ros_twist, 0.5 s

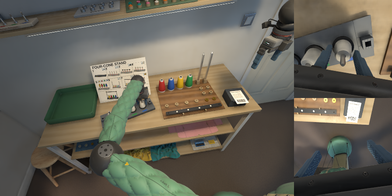R 580 -211 424, 0 0 -100, 0 -100 0, 110. L 922 314 59, 0 0 -100, -53 -85 0, 51. Base. Camera 271 464 855, 64 -19 -75, -39 -91 -11

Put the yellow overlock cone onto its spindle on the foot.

right_twist: {linear: {x: -0.001, y: 0.001, z: 0.001}, angular: {x: 0.00, y: 0.00, z: 0.00}}
right_gripper: {position: 0.110}
left_twist: {linear: {x: 0.017, y: -0.037, z: 0.137}, angular: {x: 0.00, y: -0.01, z: 0.00}}
left_gripper: {position: 0.058}
cmd_vel: {linear: {x: 0.000, y: 0.000}, angular: {z: 0.000}}
